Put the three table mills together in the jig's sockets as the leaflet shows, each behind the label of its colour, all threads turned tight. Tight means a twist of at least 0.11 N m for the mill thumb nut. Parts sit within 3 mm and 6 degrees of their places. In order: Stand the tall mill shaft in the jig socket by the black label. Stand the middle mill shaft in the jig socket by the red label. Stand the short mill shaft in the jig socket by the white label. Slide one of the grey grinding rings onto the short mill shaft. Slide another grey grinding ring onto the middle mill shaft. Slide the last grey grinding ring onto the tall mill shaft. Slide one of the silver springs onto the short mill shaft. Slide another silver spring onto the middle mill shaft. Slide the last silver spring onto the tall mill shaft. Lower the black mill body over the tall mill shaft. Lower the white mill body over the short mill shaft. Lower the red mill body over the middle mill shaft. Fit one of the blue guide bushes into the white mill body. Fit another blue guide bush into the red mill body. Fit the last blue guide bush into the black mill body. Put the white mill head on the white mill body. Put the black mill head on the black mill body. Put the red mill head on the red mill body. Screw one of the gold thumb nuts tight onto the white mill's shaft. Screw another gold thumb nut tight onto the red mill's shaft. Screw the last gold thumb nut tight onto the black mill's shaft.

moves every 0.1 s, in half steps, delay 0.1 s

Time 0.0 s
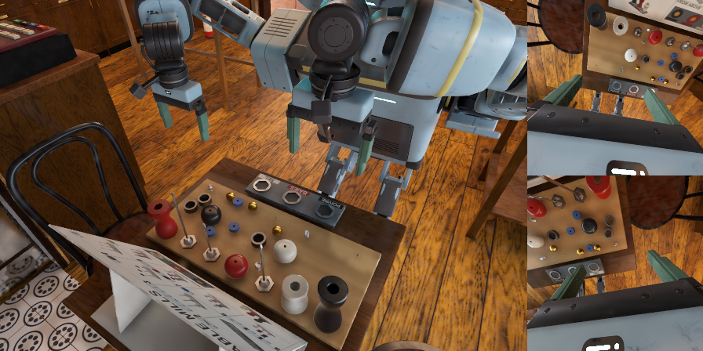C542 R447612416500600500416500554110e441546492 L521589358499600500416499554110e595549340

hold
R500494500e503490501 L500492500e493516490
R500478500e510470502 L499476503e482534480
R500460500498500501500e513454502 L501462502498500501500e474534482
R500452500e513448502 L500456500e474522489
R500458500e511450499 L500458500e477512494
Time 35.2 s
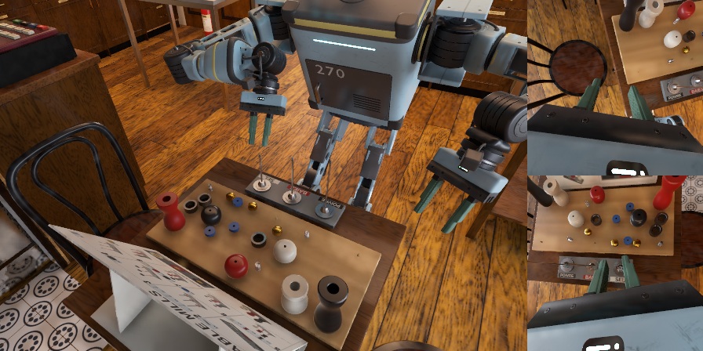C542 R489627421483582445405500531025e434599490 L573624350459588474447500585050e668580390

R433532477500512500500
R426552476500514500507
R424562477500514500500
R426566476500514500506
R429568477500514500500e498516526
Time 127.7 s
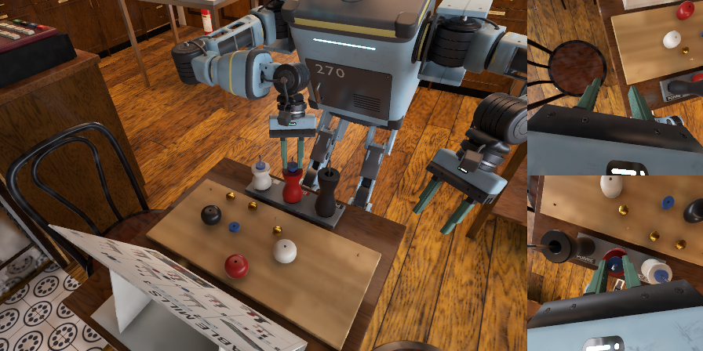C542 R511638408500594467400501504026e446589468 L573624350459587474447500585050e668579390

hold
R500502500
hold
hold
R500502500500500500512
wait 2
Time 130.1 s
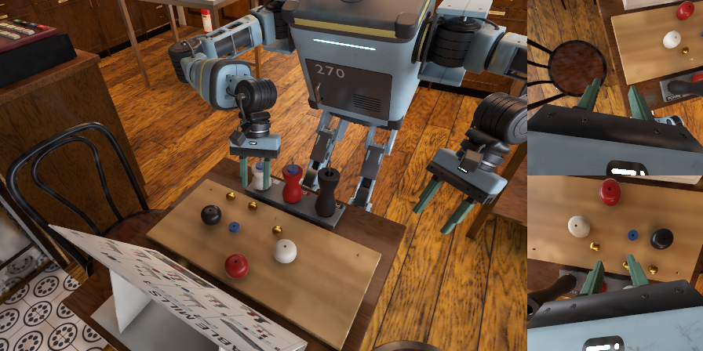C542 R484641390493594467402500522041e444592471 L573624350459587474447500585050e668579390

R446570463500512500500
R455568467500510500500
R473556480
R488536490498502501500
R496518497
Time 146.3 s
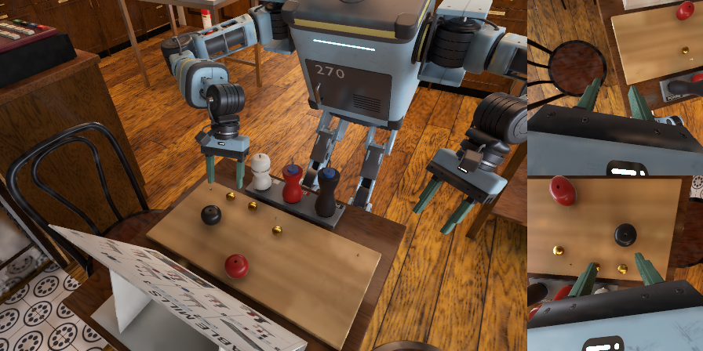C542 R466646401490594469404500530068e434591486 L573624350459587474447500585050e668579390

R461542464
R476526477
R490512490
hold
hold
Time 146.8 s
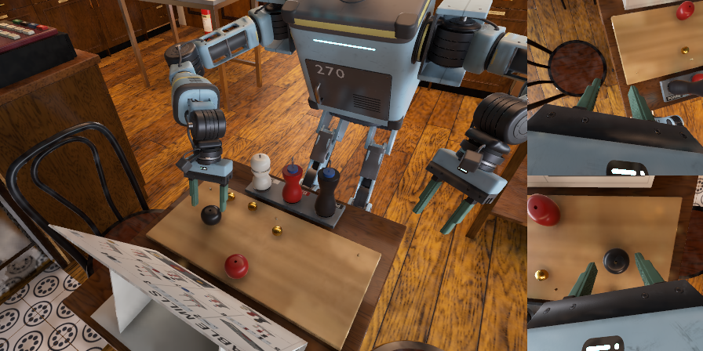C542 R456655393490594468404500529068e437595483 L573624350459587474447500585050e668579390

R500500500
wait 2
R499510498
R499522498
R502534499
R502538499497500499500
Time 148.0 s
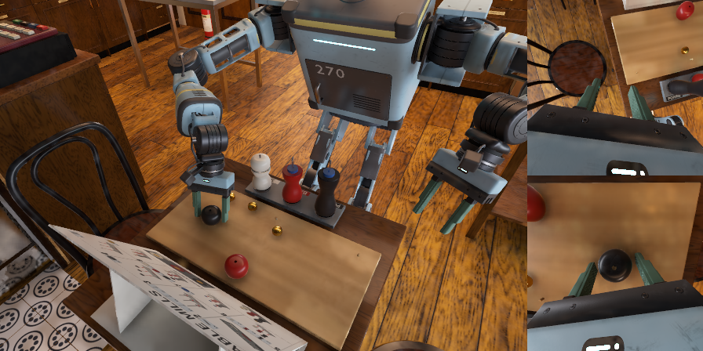C542 R456665393490594467404501530068e438601483 L573624350459587474447500585050e668579390

R500500500500500500460
R500500500500500500460
R500500500500500500460
R500500500500500500490
R500500500500500500490
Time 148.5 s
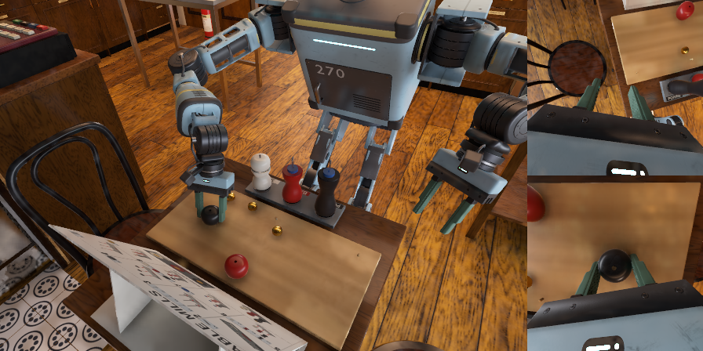C542 R456665392490594467404501530052e438601483 L573624350459587474447500585050e668579390

R500500500500500500490
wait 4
R500484500e498486496
R504466500
R521444500
R540430503
R558424503
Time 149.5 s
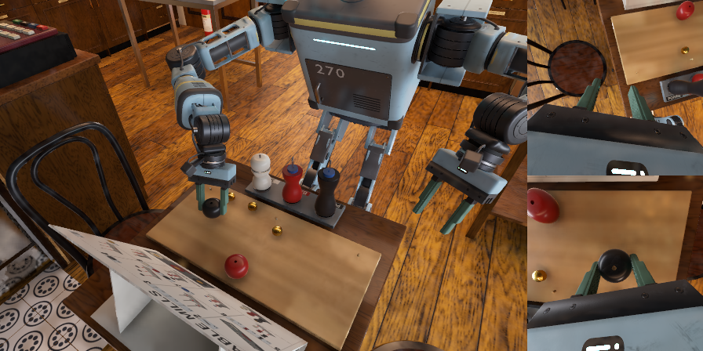C542 R459656393490594467405501530052e437597483 L573624350459587474447500585050e668579390

R572430502e510466472
R581438502e517468464
R585442502e520472462
R588444503
R589446505
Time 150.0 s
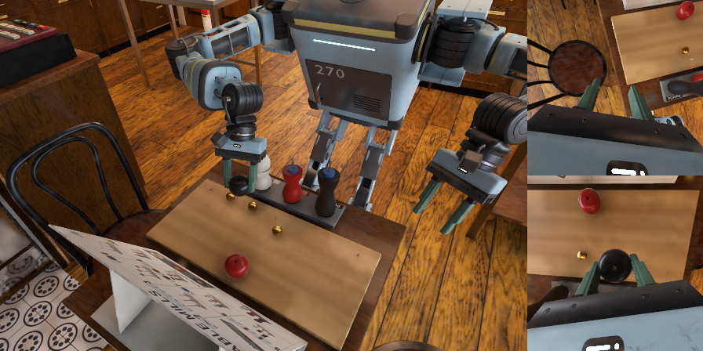C542 R480638393490594467404500530052e440589475 L573624350459587474447500585050e668579390

R589450505
R590452504
R592454503e548470449
R592454503e550468453
R593456505e558472451
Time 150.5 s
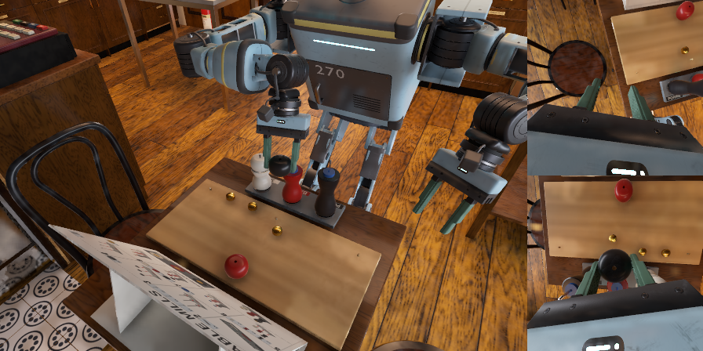C542 R505625394490594467405500530052e450582463 L573624350459587474447500585050e668579390

R593460505e561474454
R592468503e563478457
R585476502e562482462
R561496504
R533510503
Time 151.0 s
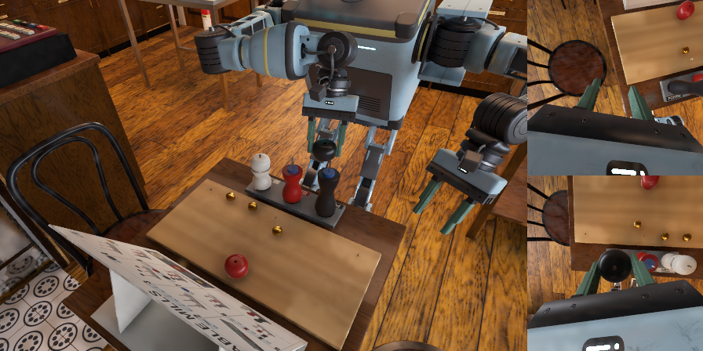C542 R529616395490594467405500530052e467575450 L573625350459587474447500585050e668579390

R512510501
R502504499
hold
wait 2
R500508500
R500516500502500499500
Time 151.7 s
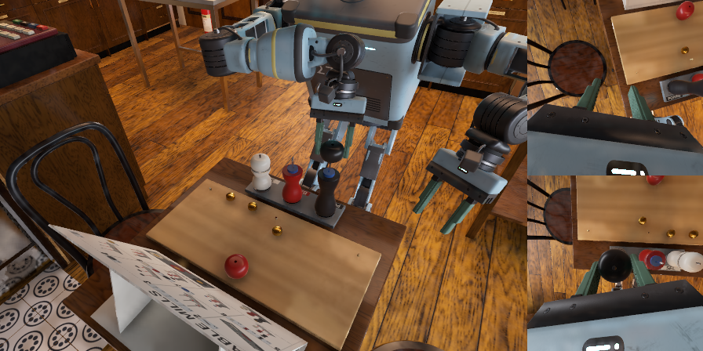C542 R532617395490594467405500530052e470576449 L573624350459587474447500585050e668579390

R500518500
R498518501
R498528501
R498536501
R500536500
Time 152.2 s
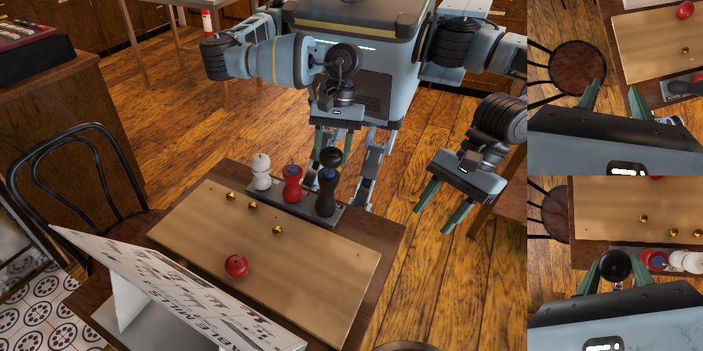C542 R532623395491594468405501530052e469579449 L573624350459587474447500585050e668579390

R500532500
R500524500
R500518500
hold
hold
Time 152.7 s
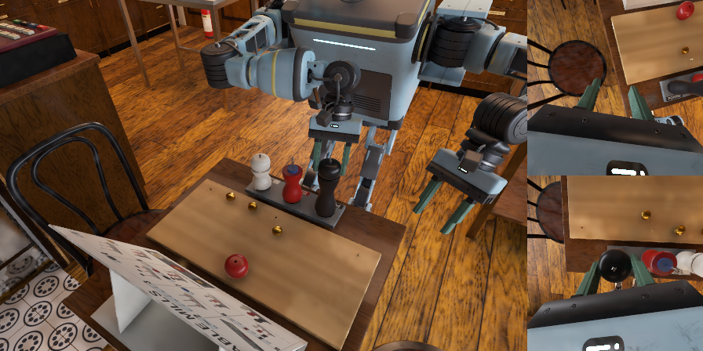C542 R532631395491594468404501530052e469584449 L573624350459587474447500585050e668579390

R500502500500502500513
hold
R500500500500500500500
hold
hold
hold
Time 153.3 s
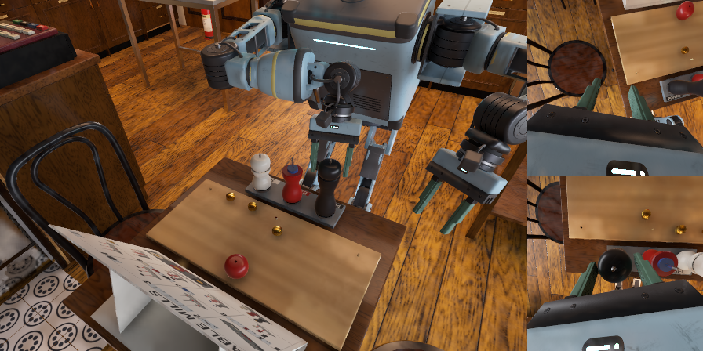C542 R532631395490594468405501530065e469584449 L573624350459587474447500585050e668579390

R499486498
R499466498e499476498
R500446500e502464499
R496436497e502462499
R477454483498500501500
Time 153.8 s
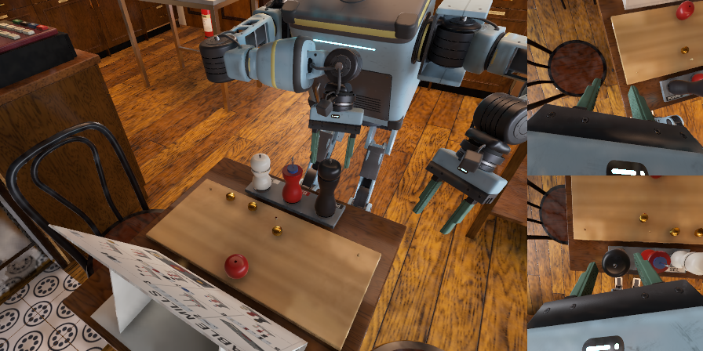C542 R532622395490594468405501530065e469580449 L573624350459587474447500585050e668579390

R455486467496500502500
R438510452495500503500
R428534446494500501503
R424544443494500501500
R425548445495500503500e475522518
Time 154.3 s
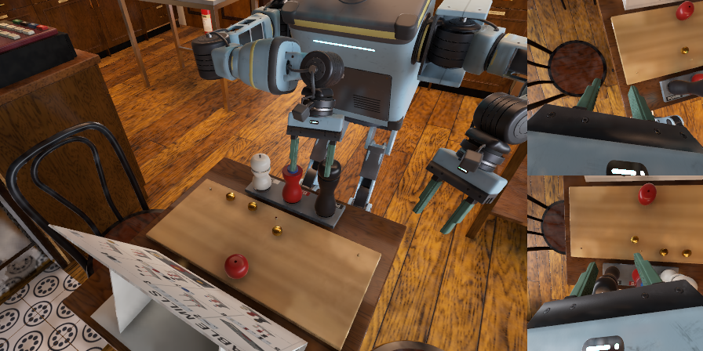C542 R517623384489593464405501530068e464579452 L573624350459587474447500585050e668580390

R427552444493500504500e482522514
R427554444492500502500e486526512
R429556447492500502500
R429556447492500502500
R431556446494500501500
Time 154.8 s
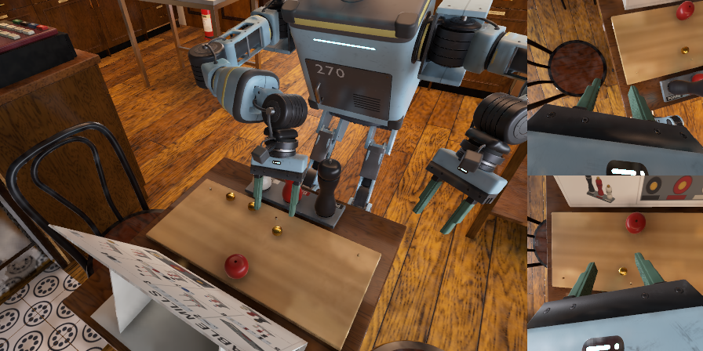C542 R497638369487590459405500530068e460586455 L573624350459587474447500585050e668579390

R431556446492500502503
R433556447492500502500
R438552452495500503500e520522491
R453538464495500503500e518514491
R469526476
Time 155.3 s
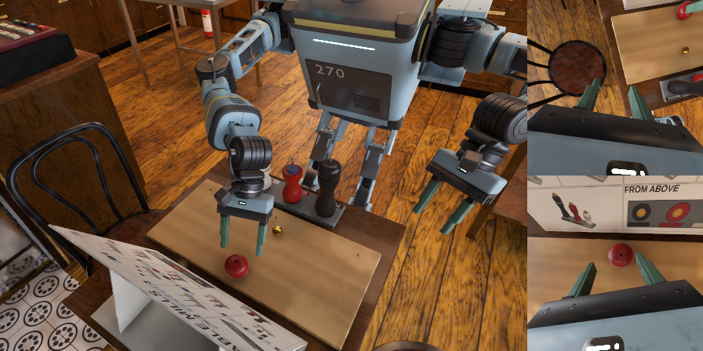C542 R478652355485588454405500530071e463595454 L573624350459587474447500585050e668579390

R487512489
R498502496
hold
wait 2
R502512499
R502524499
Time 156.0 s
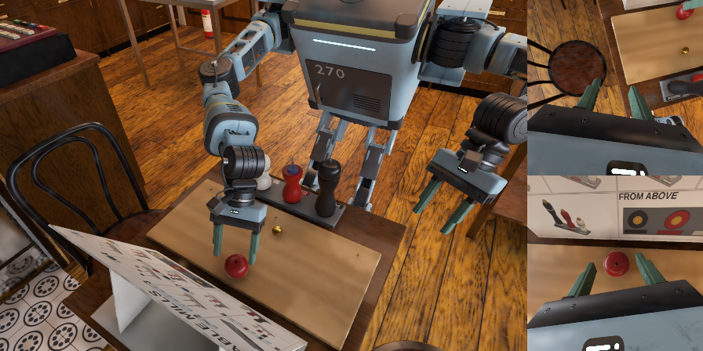C542 R475655353485587453405500530071e465596453 L573624350459587474447500585050e668579390

R502534499
R500536500
R502534499
R500526500
R500514500
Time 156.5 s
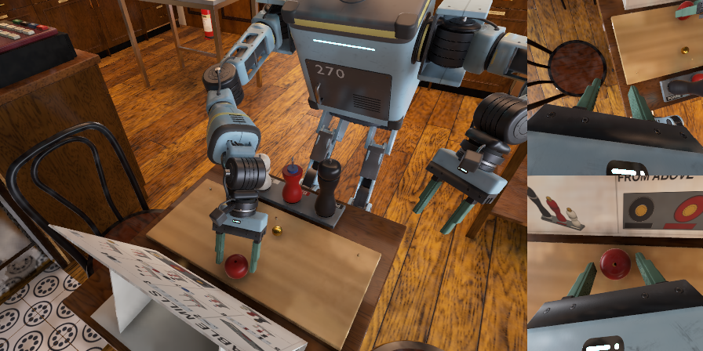C542 R476663353485587453405500530071e468601453 L573624350459587474447500585050e668579390

hold
hold
R500500500500498500460
R500500500500498500460
R500500500500500500460
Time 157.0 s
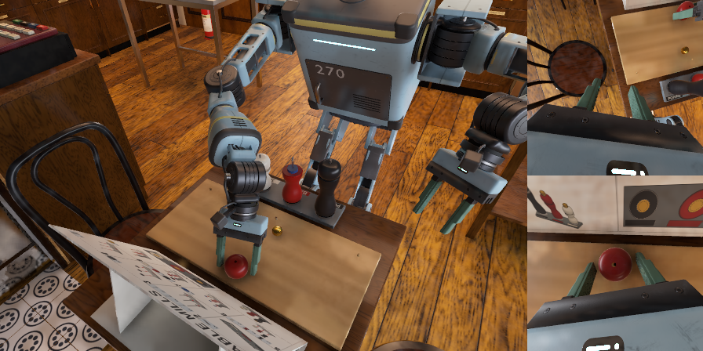C542 R476665353485587453404500529067e468602453 L573624350459587474447500585050e668579390

R500500500500500500460
R500500500500500500490
R500500500500500500490
R500500500500500500490
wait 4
R500486500
R502468504
R508442516e469468510
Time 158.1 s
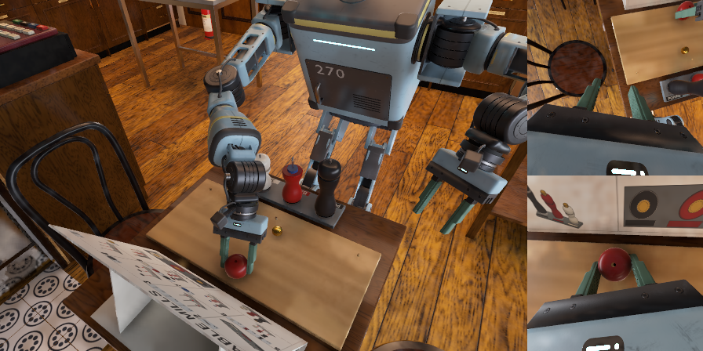C542 R476664353485587453404500529052e468601453 L573624350459587474447500585050e668579390

R521426532e457458516
R531426549e451460524
R538432563e452466528
R542440570e457470530
R546444573e464472526
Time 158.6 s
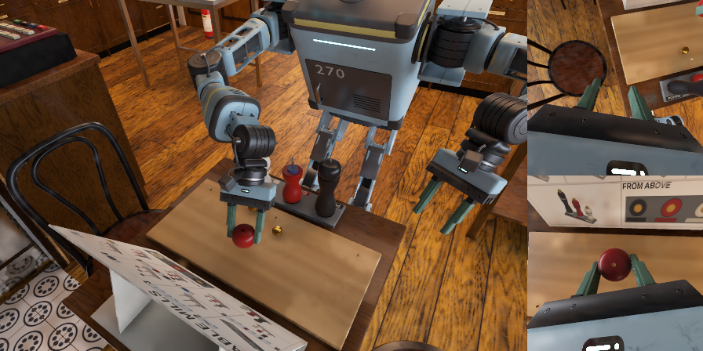C542 R482646363485587452404500529052e457592458 L573624350459587474447500585050e668579390

R550448576e471474522
R550452577e476476519
R549452578e480478518
R550458580e486478512
R552460581e490478507
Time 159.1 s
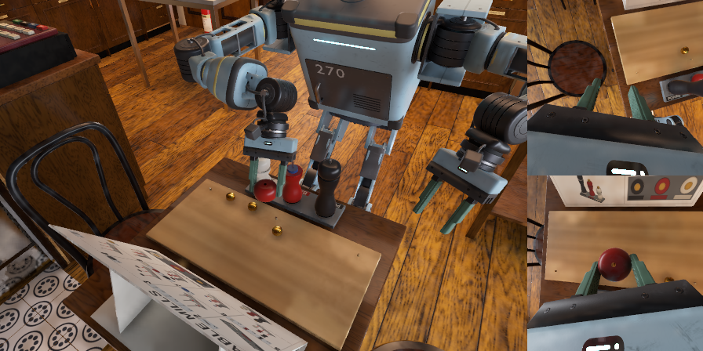C542 R495632384485587452404500529052e449585465 L573624350459587474447500585050e668579390

R551462579e496480502
R550470580e498484501
R547480575e504488495
R535500552e504498495
R519514526
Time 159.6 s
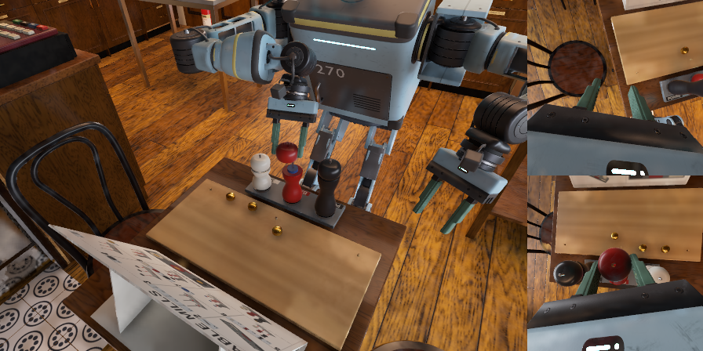C542 R508623405485587452404500529052e448580465 L573624350459587474447500585050e668579390

R507512510
R502506504
hold
hold
hold
R500510500
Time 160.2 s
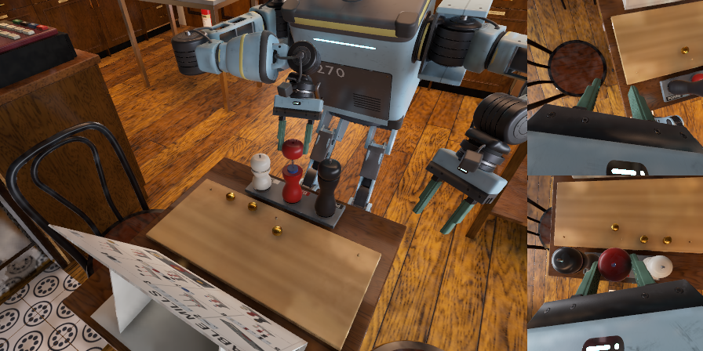C542 R511625409485587453404500529052e448581465 L573624350459587474447500585050e668579390

R500520500
R500524500
R501528502
R501538502
R500544500
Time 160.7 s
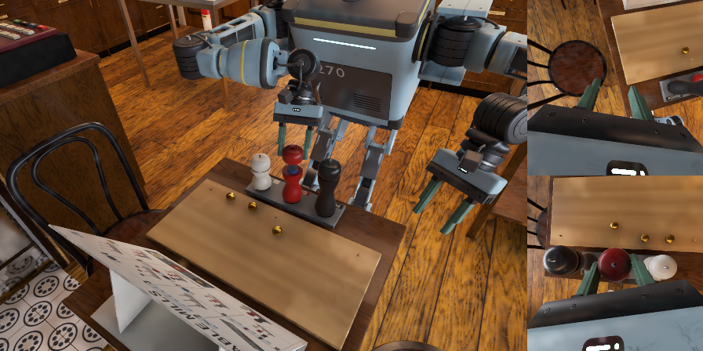C542 R511630409485587453404500529052e448585465 L573624350459587474447500585050e668579390

R500538500
R500524500
R500512500
R500504500
hold
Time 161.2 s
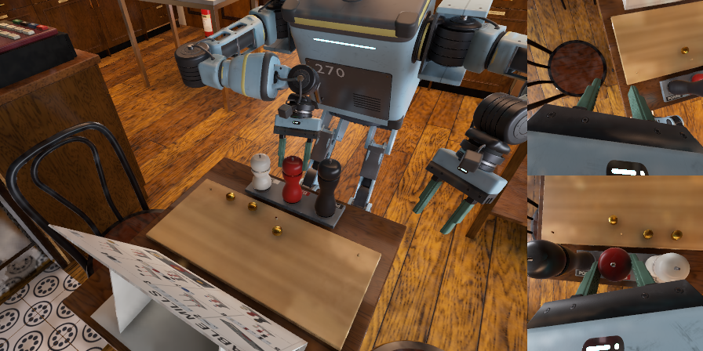C542 R511638409485587453404500529052e449590466 L573624350459587474447500585050e668579390

R500502500502500499500
hold
hold
R501502502500500500513
hold
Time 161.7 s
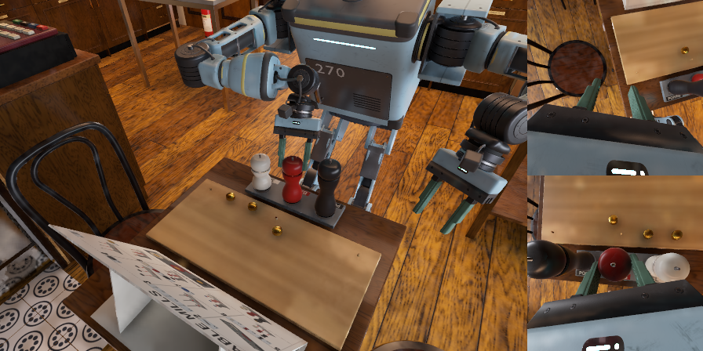C542 R511638409486587453404500529052e448590466 L573624350459587474447500585050e668579390

hold
hold
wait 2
R499482498e498484496
R499462498e498472496
R493436499502500499500e494460501
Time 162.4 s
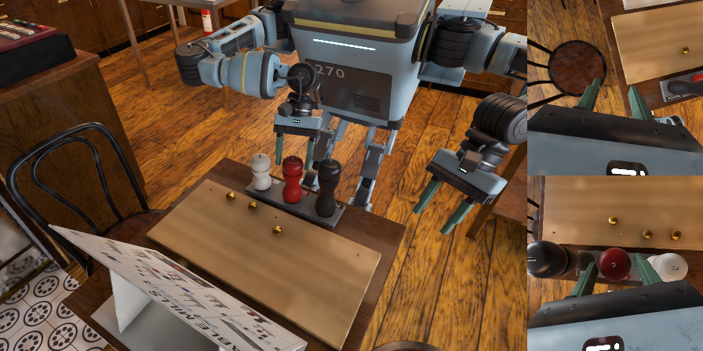C542 R511636409486587453404500529065e448589465 L573625350459587474447500585050e668579390

R482420500506500499495e489452508
R459440504516500496500e477464524
R436472503521500493494e468482538
R422518503525502491500e463508545
R418552503527502490496
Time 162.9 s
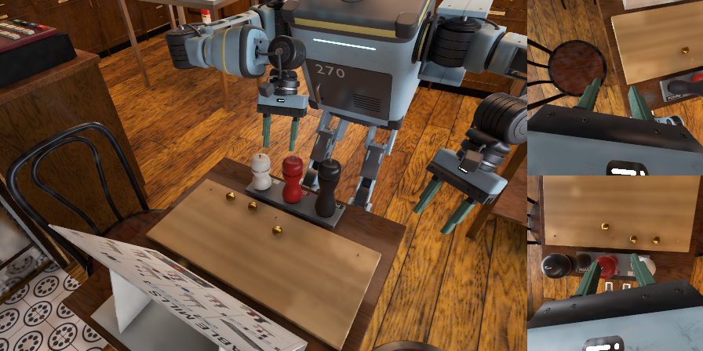C542 R500622409489593464404500529054e444580470 L573624350459587474447500585050e668579390

R420574504526500493500
R427580503524500494495
R432584505524500494500
R435584505521500493497
R437584504520500494500e496530514
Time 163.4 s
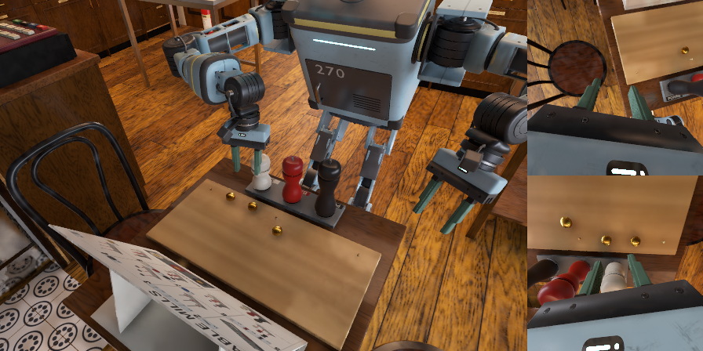C542 R480643411496599487405500530042e437589480 L573624350459587474447500585050e668579390

R443578503518500495500e501524506
R458562502513500495500
R471540502508500498500
R487520500504500500500
hold
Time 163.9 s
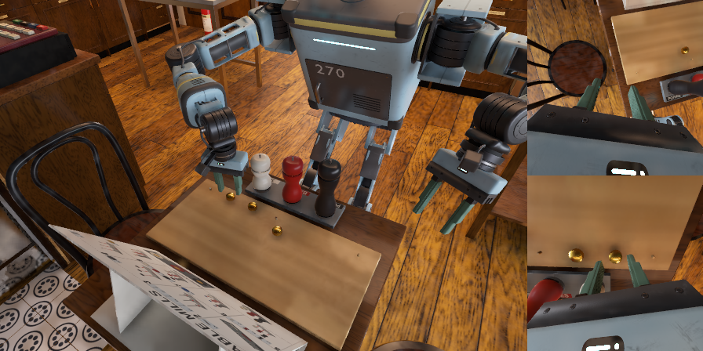C542 R468660412501600500405501530042e437596482 L573624350459587474447500585050e668579390

R500500500
hold
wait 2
R500512500
R500524500
R500528500
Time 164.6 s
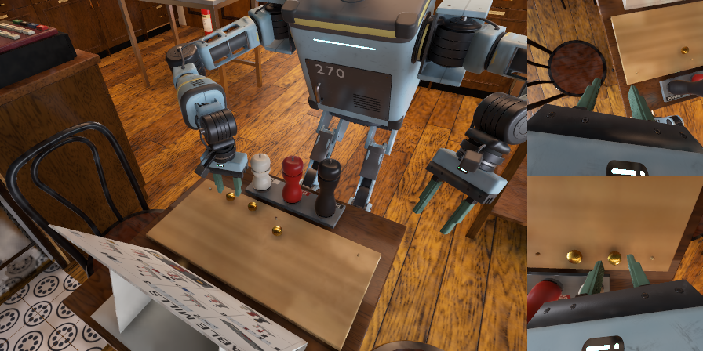C542 R468661411500600500405500530042e438596482 L573624350459587474447500585050e668579390

R500526500
R500516500
hold
hold
R500500500500500500460
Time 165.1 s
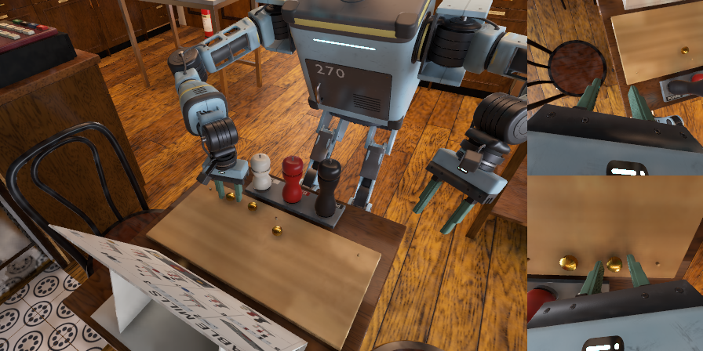C542 R468666411500600500405500530042e438599482 L573624350459587474447500585050e668579390

R500500500500500500460
R500500500500500500464
hold
hold
hold
R500484500
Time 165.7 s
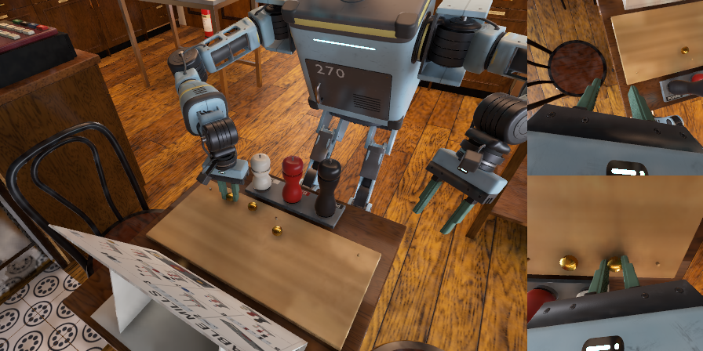C542 R468666411500600500405500530023e438599482 L573624350459587474447500585050e668579390

R500466500500496500500
R503446501500480500500
R508434502500462500500
R512434505500440500500e494460497
R515444508500424500500e495462496
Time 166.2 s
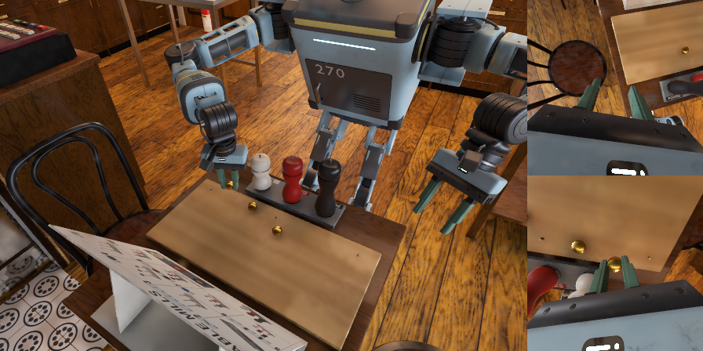C542 R469653412500600500400500509023e437594482 L573624350459587474447500585050e668579390

R517454511501412502500e496470497
R519460510501406502500e497476499
R518466508500404500500e499480498
R518472508502404499500e498484501
R519476510502404499500e501488497
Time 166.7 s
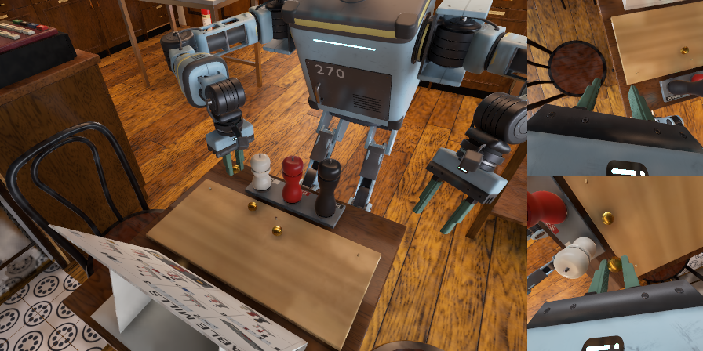C542 R474642414500600500428500431023e436586481 L573624350459587474447500585050e668579390

R519478510500402500500e501486497
R519480510500402500500e501486497
R518482508500404500500e501490497
R519484510500404500500e501492497
R517484511500402500500e500492500
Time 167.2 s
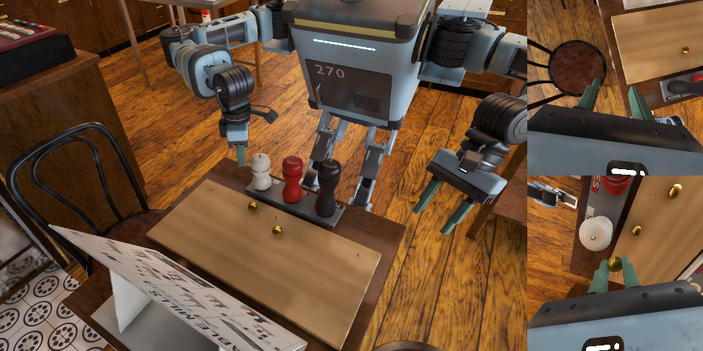C542 R479637417500600500512500401023e436583481 L573624350459587474447500585050e668579390

R519484510500402500500e500492500
R518486508500404500500e503492496
R518490508500404500500e501494497
R518490508500404500500e501494497
R519490510500404500500e503496496
